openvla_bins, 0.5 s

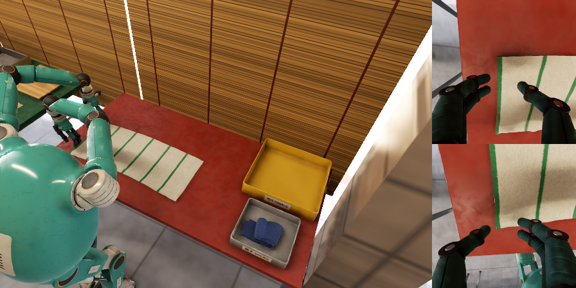R -728 -13 1452, 2 73 69, 92 25 -30, 46, tips 0 -32 146, 12 31 147, -12 31 146. L -654 -144 1585, 1 73 69, 92 26 -28, 45, tips 0 32 145, 12 -31 146, -12 -31 147. Base. Camera 1135, 4 -70 -72

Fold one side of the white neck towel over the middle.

124 127 129 128 126 126 92 128 128 128 128 128 128 128 128 128 128 127 129 128 129 129 91 128 128 128 128 128 128 128 128 128 128 128 128
